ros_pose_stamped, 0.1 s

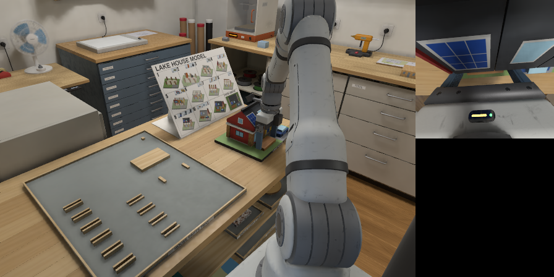R 461 -419 36, -1 0 -100, 15 -99 0, 100. Base. Camera -56 345 585, 63 -57 -52, -67 -74 1
pose: {position: {x: 0.4606, y: -0.4185, z: 0.0358}, orientation: {x: 0.997, y: 0.077, z: -0.005, w: 0.001}}
gripper: {position: 0.1002}
base: {forward: 0.0000, left: 0.0000, turn_left: 0.000}

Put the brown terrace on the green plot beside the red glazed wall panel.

pose: {position: {x: 0.4606, y: -0.4183, z: 0.0724}, orientation: {x: 0.997, y: 0.077, z: -0.005, w: 0.001}}
